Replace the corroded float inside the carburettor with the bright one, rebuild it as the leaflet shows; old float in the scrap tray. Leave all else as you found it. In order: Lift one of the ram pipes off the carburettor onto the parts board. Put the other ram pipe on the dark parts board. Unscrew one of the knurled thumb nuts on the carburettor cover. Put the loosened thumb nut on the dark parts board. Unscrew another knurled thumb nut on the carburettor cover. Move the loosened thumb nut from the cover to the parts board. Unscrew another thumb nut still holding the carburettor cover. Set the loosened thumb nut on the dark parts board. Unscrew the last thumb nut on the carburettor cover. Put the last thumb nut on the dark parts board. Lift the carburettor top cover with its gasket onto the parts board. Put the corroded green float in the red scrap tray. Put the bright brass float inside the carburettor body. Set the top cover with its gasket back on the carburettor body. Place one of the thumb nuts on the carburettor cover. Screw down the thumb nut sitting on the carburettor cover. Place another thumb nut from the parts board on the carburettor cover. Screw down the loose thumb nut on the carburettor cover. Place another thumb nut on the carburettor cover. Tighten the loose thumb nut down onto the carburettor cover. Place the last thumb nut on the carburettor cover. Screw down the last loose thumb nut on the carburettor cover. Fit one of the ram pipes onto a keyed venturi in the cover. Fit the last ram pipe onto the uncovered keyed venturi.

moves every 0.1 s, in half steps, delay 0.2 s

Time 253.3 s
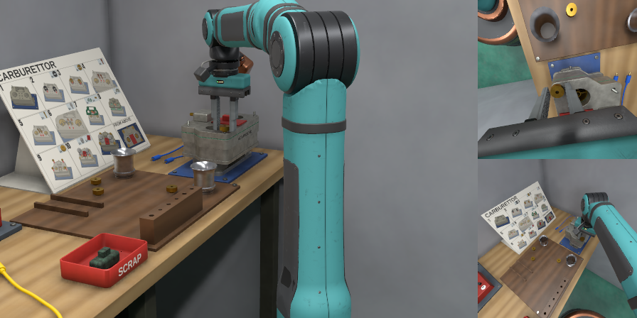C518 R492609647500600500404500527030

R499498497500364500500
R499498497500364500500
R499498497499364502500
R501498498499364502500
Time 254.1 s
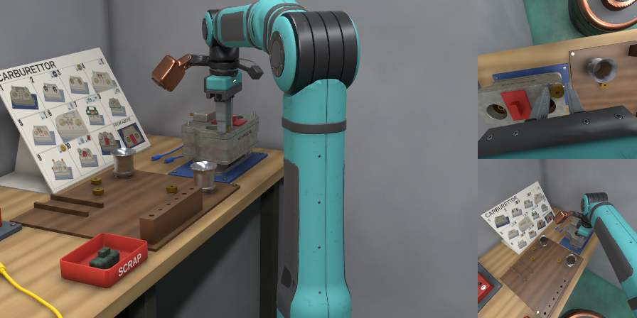C518 R492609647500600500477500403030

R501498498500364500500
R499498497500364500500
R499498497498364499500
R499498497498384499500
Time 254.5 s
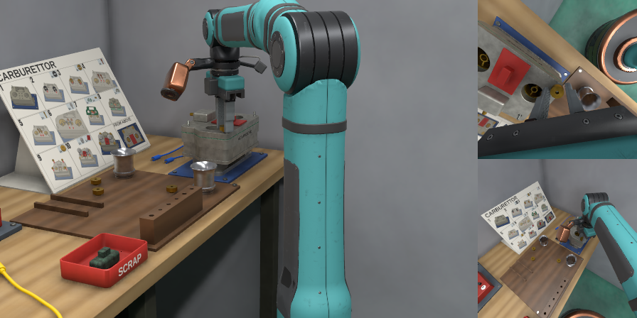C518 R492609647500600500554500416030

R500498500498426499500
hold
R501496498501492498500
hold
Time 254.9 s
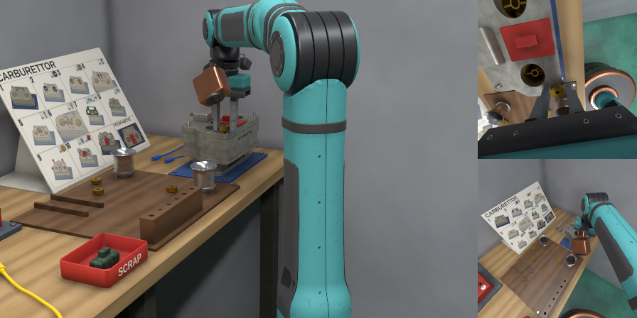C518 R492609647500600500595500470030

hold
R499498497500546500470
R499498497500590500500
R501498498500626500500
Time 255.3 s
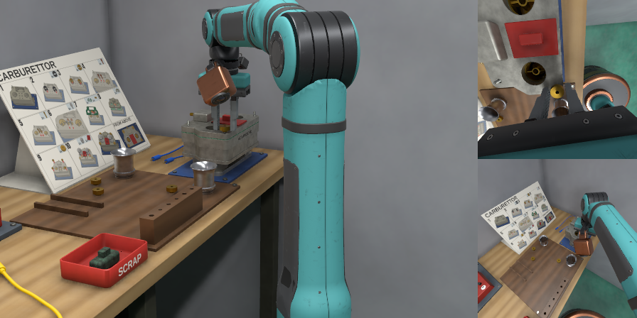C518 R492609647500600500596500474030

R501498498502634501500
R501498498502636501500
R501498498502636501500
R499498497500638500500
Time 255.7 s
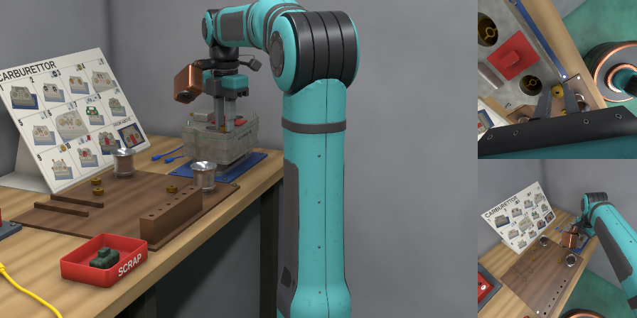C518 R492609647500600500565500424022

R499498497502638501500
R501498498502636501500
R501498498502636501500
R501498498500636500500
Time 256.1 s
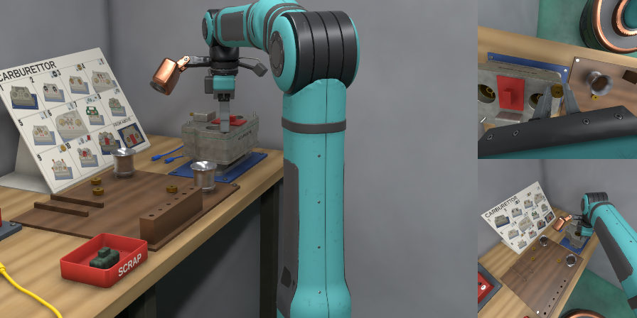C518 R492609647500600500490500401022

R501498498500636500500
R501498498501636498500
R501498498501636498500
R501498498501638498500
